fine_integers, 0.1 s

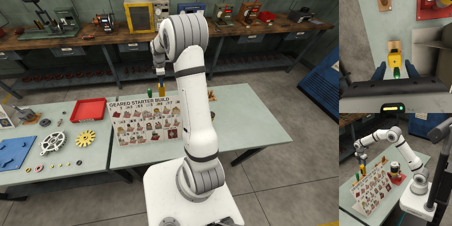R 642 15 249, 0 -2 -100, -99 12 0, 54. Base. Head -15 53. Camera -4 131 782, 58 -16 -80, -26 -97 0
64152,1487,24944,20686,-23442,215,5379,0,0,0,-2606,9256

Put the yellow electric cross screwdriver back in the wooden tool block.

62220,1486,27677,20676,-23435,196,5379,1,-2,0,-2594,9247
